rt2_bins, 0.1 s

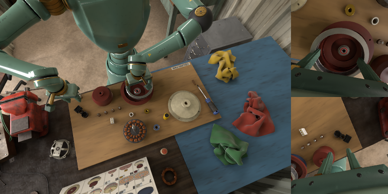R 424 -315 161, 0 -1 -100, -27 -96 1, 39. L 424 10 95, -1 0 -100, 1 -100 0, 106. Base. Camera 770 -78 801, -36 13 -93, 34 94 0

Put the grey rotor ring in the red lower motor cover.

0 128 128 128 128 128 128 165 128 125 125 128 128 127 0 128 128 128
